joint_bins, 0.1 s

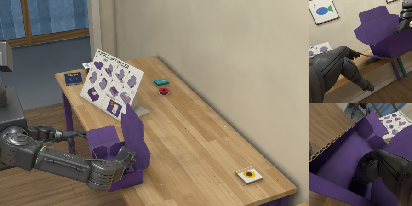R joints 73 35 -102 87 99 -36 -42, 503 -57 795, 6 -1 -100, 12 99 0, 40, tips 13 13 105, 18 65 105, 3 66 105, -10 66 102, -23 68 92. L joints -31 36 -2 115 -47 8 94, 405 224 807, 56 -47 -68, -75 5 -65, 81, tips 13 13 102, 17 -88 104, 3 -92 105, -11 -92 101, -23 -88 85. Torso joints 708. Base. Camera -15 -1616 2118, 35 79 -50, 92 -40 0

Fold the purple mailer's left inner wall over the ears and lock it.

128 128 128 128 128 128 128 150 128 128 128 128 128 128 128 128 128 128 128 128 128 128 128 131 126 115 138 126 106 122 255 128 128 128 128 127 127 128 128 128 128 128 128 128 128 128 128 128 128 128
